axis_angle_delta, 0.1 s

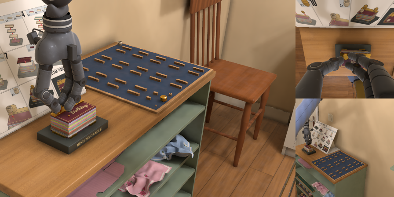R 702 181 896, 0 1 -100, -25 -97 0, 6, tips 0 -13 174, 15 18 177, -15 12 176. Camera 264 880 1346, 27 -84 -46, -94 -34 7

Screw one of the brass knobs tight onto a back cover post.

position: 0.2 0.2 -0.1; rotation: 0.00 0.00 -1.00 26.6; gripper: 0.4; thumb: 0.0 0.0 0.1; index: 0.0 -0.2 0.0; middle: 0.0 0.1 0.1
